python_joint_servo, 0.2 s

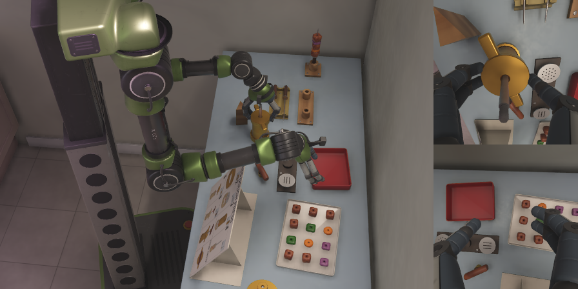R joints 2 -5 105 -142 70 -96, 552 -180 944, 49 -8 -87, -17 -99 0, 74, tips 0 -46 145, 12 45 147, -12 45 146. L joints -9 -10 103 14 -55 158, 453 137 869, -1 0 -100, 89 -46 0, 61, tips 0 39 145, 12 -38 146, -12 -39 146. Torso joints 750. Base. Camera 89 -1247 2409, 9 64 -76, 98 -18 -3
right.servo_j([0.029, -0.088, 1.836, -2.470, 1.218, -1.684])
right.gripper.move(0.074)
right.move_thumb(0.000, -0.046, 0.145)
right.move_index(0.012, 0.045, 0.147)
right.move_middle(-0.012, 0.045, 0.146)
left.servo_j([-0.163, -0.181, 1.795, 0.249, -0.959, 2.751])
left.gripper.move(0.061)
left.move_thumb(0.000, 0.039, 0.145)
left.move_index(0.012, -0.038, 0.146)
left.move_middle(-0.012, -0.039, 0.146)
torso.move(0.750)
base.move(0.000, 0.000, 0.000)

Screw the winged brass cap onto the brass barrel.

right.servo_j([0.029, -0.083, 1.828, -2.470, 1.217, -1.685])
left.servo_j([-0.173, -0.177, 1.749, 0.221, -0.913, 2.794])
left.gripper.move(0.045)
left.move_thumb(0.000, 0.005, 0.135)
left.move_index(0.012, -0.009, 0.138)
left.move_middle(-0.012, -0.010, 0.140)
